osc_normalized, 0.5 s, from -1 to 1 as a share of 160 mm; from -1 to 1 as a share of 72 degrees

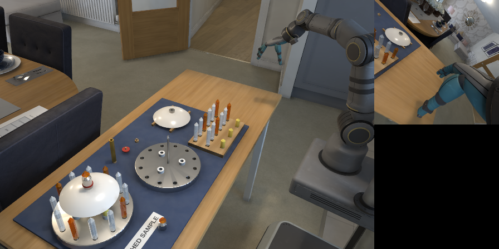R 461 -204 1091, 0 0 -100, 100 0 0, 81, tips 13 -10 103, 18 89 104, 3 90 105. Base. Camera 94 1007 1607, 43 -68 -59, -83 -56 4

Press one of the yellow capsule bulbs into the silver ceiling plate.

[-0.002, -0.014, -0.003, 0.000, 0.000, 0.000, -1.00, 0.000, 0.000, 0.000, 0.000, 0.000, 0.000, 0.000, 0.000, 0.000, 0.027, 0.137, 0.008]
